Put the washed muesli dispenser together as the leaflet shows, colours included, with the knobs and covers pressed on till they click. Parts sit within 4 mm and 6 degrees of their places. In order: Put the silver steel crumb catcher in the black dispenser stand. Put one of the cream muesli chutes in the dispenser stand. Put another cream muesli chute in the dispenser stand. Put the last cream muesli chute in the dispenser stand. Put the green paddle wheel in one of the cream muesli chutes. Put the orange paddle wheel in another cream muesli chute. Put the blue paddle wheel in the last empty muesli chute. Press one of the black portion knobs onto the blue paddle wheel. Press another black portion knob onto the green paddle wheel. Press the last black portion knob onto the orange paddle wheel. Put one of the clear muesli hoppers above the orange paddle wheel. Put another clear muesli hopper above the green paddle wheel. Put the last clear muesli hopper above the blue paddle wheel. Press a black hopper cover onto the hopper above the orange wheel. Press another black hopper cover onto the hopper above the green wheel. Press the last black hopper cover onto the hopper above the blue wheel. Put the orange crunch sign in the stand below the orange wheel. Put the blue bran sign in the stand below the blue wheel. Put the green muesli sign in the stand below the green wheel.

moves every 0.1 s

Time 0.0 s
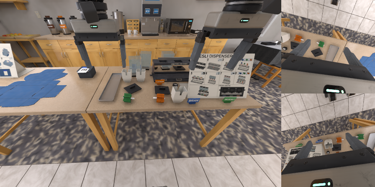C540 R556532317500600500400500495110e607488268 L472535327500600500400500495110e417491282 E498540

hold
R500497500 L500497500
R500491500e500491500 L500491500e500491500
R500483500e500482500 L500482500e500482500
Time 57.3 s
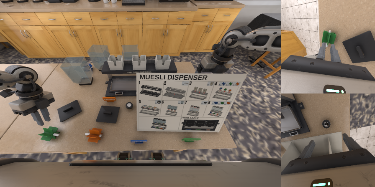C554 R584593337500600500600500503092e618515277 L393606282492587451515550585017e374528248 E500554

L497507499
hold
hold
hold
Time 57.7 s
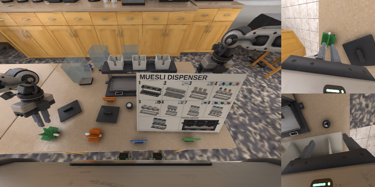C554 R584593337500600500600500503092e618515277 L392608282492587451513550586017e374528249 E500554

L500507496
L500514492
L499519489
L499519490
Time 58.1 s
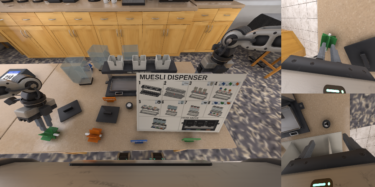C554 R584593337500600500600500503092e618515277 L392614279492587451513550586017e374529248 E500554

L499514493
L499507496
hold
L500501499
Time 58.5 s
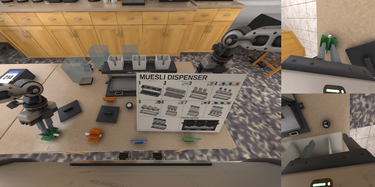C554 R584593337500600500600500503092e618515277 L392617277492587451513550586017e374529248 E500554

L500500500500500500483
L500500500
hold
hold
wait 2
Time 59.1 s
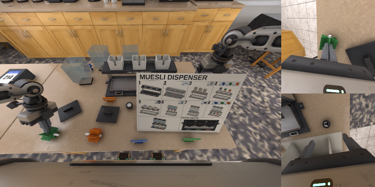C554 R584593337500600500600500503092e618515277 L392617277492587451513550586002e374529248 E500554

L501494500
L502486501500501499500
L506475506501503497500
L513465511502505494500
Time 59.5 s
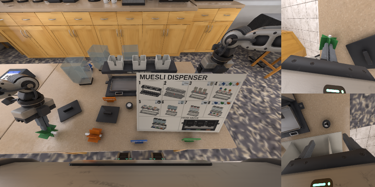C554 R584593337500600500600500503092e618515277 L394609279493588452517548586002e374529246 E500554

L520459516503508492500
L525457520504511490500
L527456523504512489500
L528455523504512489500
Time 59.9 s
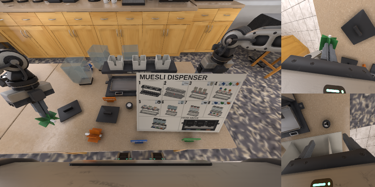C554 R584593337500600500600500503092e618515277 L405590288499591459537539584002e374526246 E500554

L528455523505511489500
L527456523506511489500
L527456523506512489500
L528457523506512490500
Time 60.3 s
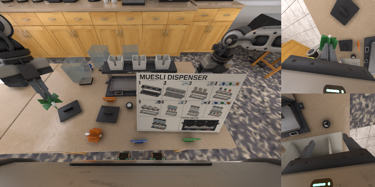C554 R584593337500600500600500503092e618515277 L416571298507594466557524579002e376522253 E500554

L530461524506512490500
L532467527506512490500
L537479531507513491500
L542490534508513491500
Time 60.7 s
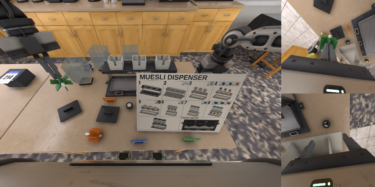C554 R584593337500600500600500503092e618515277 L431559310514595473573508568002e381517265 E500554

L544497536508512491500e521489533
L544500537508512491500e523492533
L544501537509512492500
L545501538509512492500
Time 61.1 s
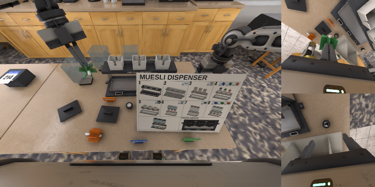C554 R584593337500600500600500503092e618515277 L450559326522596481584491553002e390513279 E500554

L545501538509512492500
L545501538509512492500
L545501538510512493500
L545500538511512493500
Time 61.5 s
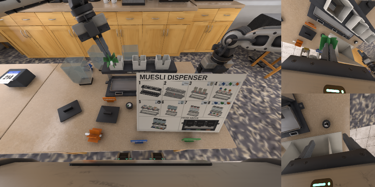C554 R584593337500600500600500503092e618515277 L470558342530595489591475534002e404514293 E500554

L544501538511512494500
L544501538511511494500
L544501538511511494500
L542502537511511494500
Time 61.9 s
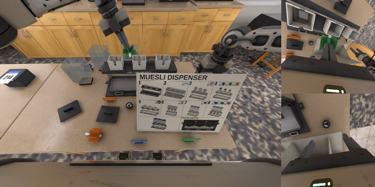C554 R584593337500600500600500503092e618515277 L489558358537593497592463513002e422516302 E500554

L534507530509509496500
L523512522507506497500
L511513512
L503511505
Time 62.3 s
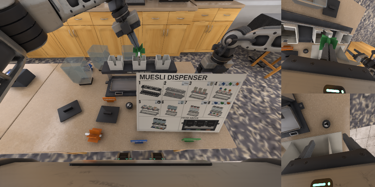C554 R584593337500600500600500503092e618515277 L498563366541591501591459503002e435519306 E500554

L500507501501500500500
hold
hold
hold
L499502500
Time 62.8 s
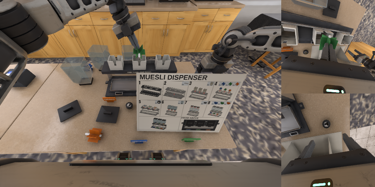C554 R584593337500600500600500503092e618515277 L498564366541591502591459502002e434520306 E500554

L499504500
L500507500
L500510500
L500513500
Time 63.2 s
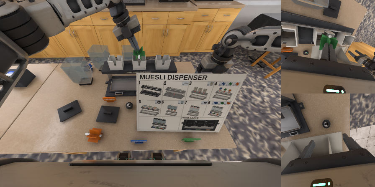C554 R584593337500600500600500503092e618515277 L498567366541591502591459502002e434522306 E500554

L500516500
L500518500
L500519500
L500518500
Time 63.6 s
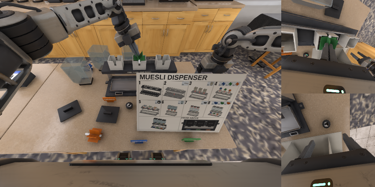C554 R584593337500600500600500503092e618515277 L498574366541591502591459502002e433525306 E500554

L500516500
L500512500
L500508500
hold
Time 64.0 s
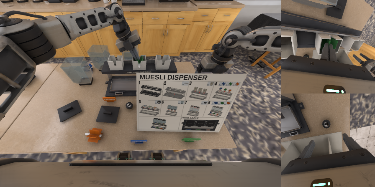C554 R584593337500600500600500503092e618515277 L498580366541591502591459502002e433528306 E500554

hold
hold
L500500500499500500510
hold
L500500500500500500500
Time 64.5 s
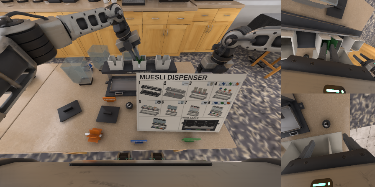C554 R584593337500600500600500503092e618515277 L498580366541591501591459503012e434528306 E500554

hold
hold
hold
L497495500
L494489499
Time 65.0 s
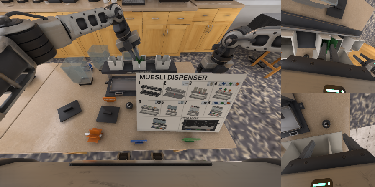C554 R584593337500600500600500503092e618515277 L497579366541591501591459503012e433528306 E500554

L490483495499498501500
L487481489497496502500
L483486480493493503500e479485494
L481493471490490504500
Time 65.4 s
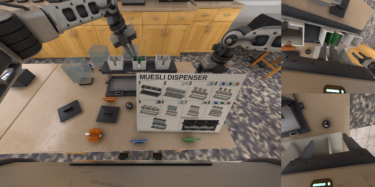C554 R584593337500600500600500503092e618515277 L492572361538592499592462510012e427523304 E500554

L479497465489488505500
L479499462489487506503
L479500461489486507500
L479501461488486507500
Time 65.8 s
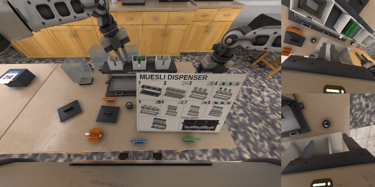C554 R584593337500600500600500503092e618515277 L483572346531595492590473533015e414519299 E500554

L479501462489486507500
L479501462489486507500
L479500461489486508500
L479500461489487509500
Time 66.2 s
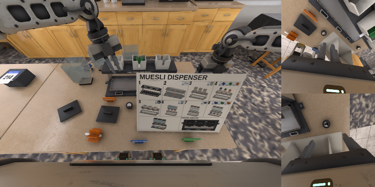C554 R584593337500600500600500503092e618515277 L474572329524595482583489555015e405517293 E500554

L479500462490487509500
L479501462491486509500
L479502463491486509500
L480506464491486510500
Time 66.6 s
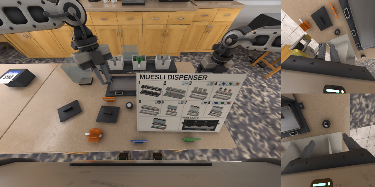C554 R584593337500600500600500503092e618515277 L465572313516595474570508571015e397515286 E500554

L483514468491486510500
L485522472492487510500e491503492
L485528474492487510500e493505494
L486531475492487511500
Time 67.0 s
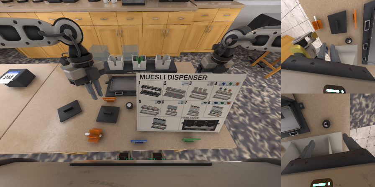C554 R584593337500600500600500503092e618515277 L459579301509594466554524581015e392517282 E500554

L486532475493487512500
L486532476494487512503
L487531476494487511500
L487531476494487511500
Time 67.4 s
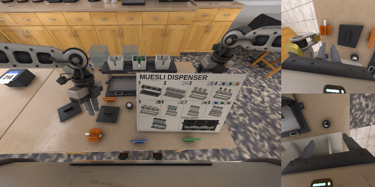C554 R584593337500600500600500503092e618515277 L452595289500590457529541586018e391521282 E500554

L488530478495488511500
L490527482496490510500
L493520488497494506500
L496513495499497503500
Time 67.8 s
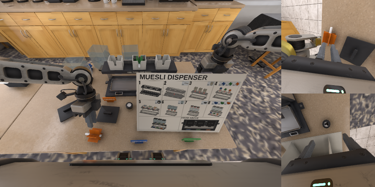C554 R584593337500600500600500503092e618515277 L448606281495587451510550586018e391526282 E500554

L499506498
L500502500
hold
hold
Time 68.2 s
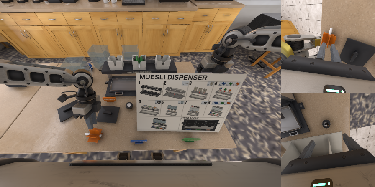C554 R584593337500600500600500503092e618515277 L448608281495587450509550586018e391527282 E500554

L500507497
L500515494
L499519491e504508503
L499519490e502506502
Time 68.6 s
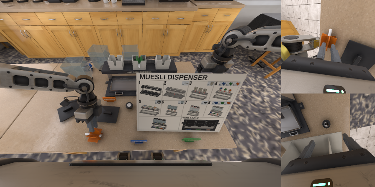C554 R584593337500600500600500503092e618515277 L448614278495587450509550586018e392529283 E500554

L499513492
L499507496
L500502499
hold
hold
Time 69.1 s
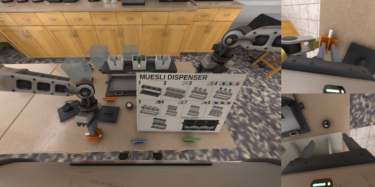C554 R584593337500600500600500503092e618515277 L447617276495587450509550586018e392531283 E500554

L500500500500500500482
hold
hold
hold
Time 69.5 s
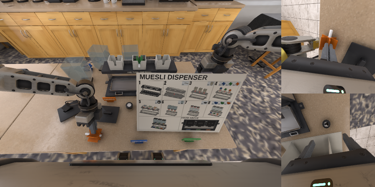C554 R584593337500600500600500503092e618515277 L447617276495587450509550586002e392531283 E500554

hold
hold
R500494500 L500494500
R500485500 L498487501
R500473500 L491475505
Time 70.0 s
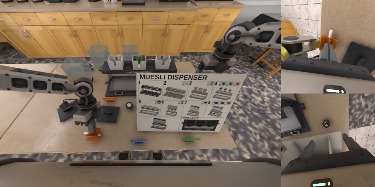C554 R584588337500600500600500503092e618514276 L447613277495587451509550586002e391530282 E500554

R500463500 L484466509
R499456500e500484494 L475461513
R500453500e498482495 L469460517
R500452500 L466459519
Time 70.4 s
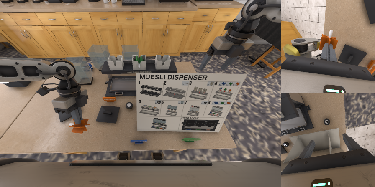C554 R584569337500600500600500503092e619508273 L435596283495587451509549586002e384522272 E500554

R500453500 L466459519
R500455500 L467461518
R500460500 L469464517
R500471500 L477473513
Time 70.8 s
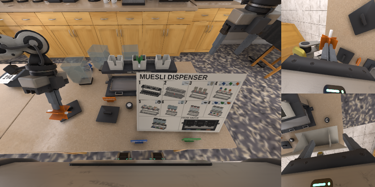C554 R584551337500600500600500503092e617502272 L422579290496587451509550586002e379519263 E500554

R500482500 L486483508
R500492500 L493492504
hold
hold
hold
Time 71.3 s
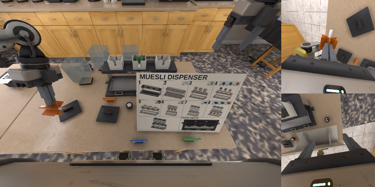C554 R584547337500600500600500503092e617501272 L419576292495587450509550586002e379518262 E500554

B498500497
B491500489
B482500478
B472501466
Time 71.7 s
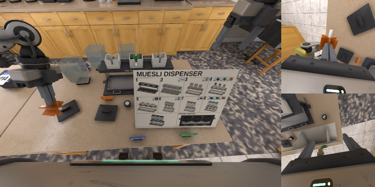C554 R584548336500600500600500503092e616501275 L419576291495587450509550586002e379518261 E500554

R501499498 L501499499 B463502454
R501499498 B456502444
L501500500 B450503437
B445503431
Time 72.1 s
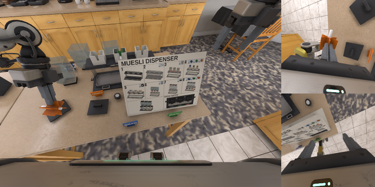C554 R585548336500600500600500503092e615501278 L419576292495587450509550586002e378518262 E500554

R500500499 L500500500500501500500 B441504426
B438504422
B437505421
B438505422
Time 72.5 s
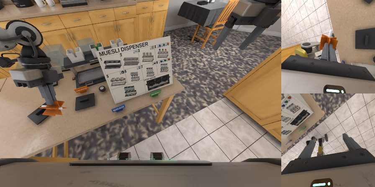C554 R585548336499600500600501503092e615501279 L419576292494586450509550586002e378518262 E500554

B441505425
B445504430
L500500500 B450503436
B456502444
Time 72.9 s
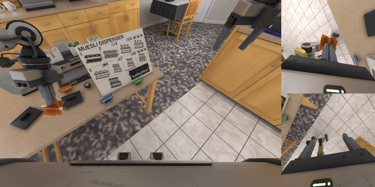C554 R585548336499600500600501503092e616501277 L419576292494587450509550586002e378518262 E500554

R499500501 B463501454
B472501464
L499500500 B481501475
R499500502 B490500487
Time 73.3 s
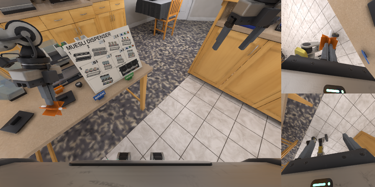C554 R585547336499600500600501503092e616501273 L419576292494587450509550586002e379518262 E500554

R498500502 L499501500500499500500 B499500494
B508500492
B516500483
R501501501 L500500502 B523499472
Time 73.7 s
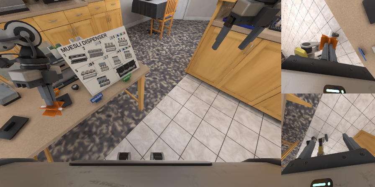C554 R584547337500600500600500503092e616501272 L419577291495587450509550586002e379518259 E500554

R502501500 Le501496501 B529499463
B536498455
L501500501 B542498447
R501501501 B548497440
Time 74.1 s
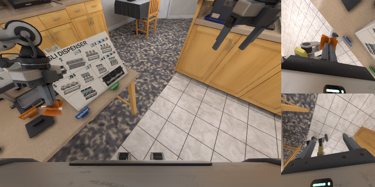C554 R585547336500600500600500503092e616501272 L420576292495587450509550586002e379517257 E500554

B553497434
B557496429
B561496425
R501500500 B564496422
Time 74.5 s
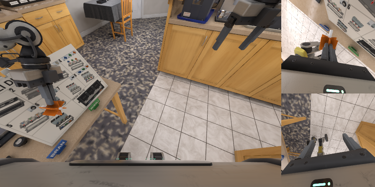C554 R585547336500600500600500503092e615501272 L420576292495587450509550586002e378517255 E500554

L501500501500501500500 B565495420
B566495418
B566495418
B565495419
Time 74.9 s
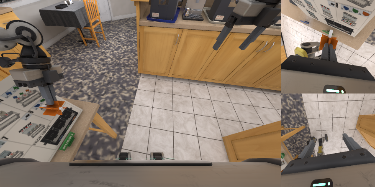C554 R585547336500600500600500503092e615501272 L420577292494587450510550586002e379517255 E500554

B564495421
L500499499 B561495424
B558496428
R500500499 B554497433
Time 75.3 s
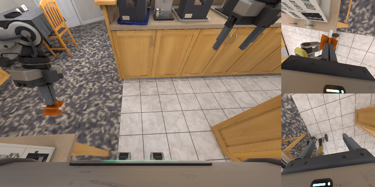C554 R585547336499600500600501503092e616501272 L419576292494586450510550586002e379517256 E500554

B549497439
B543498446
B537498453
R499499499 B531499461
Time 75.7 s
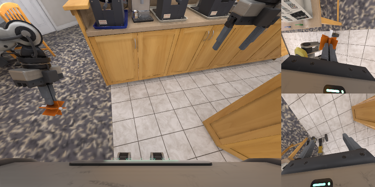C554 R585548336500600500600500503092e616501272 L419576292494587450510550586002e379517259 E500554

R499499500 B524500470
L499500499 B517500480
L499500498 B509500489
R499500500 L499500498500499500500 B504500498
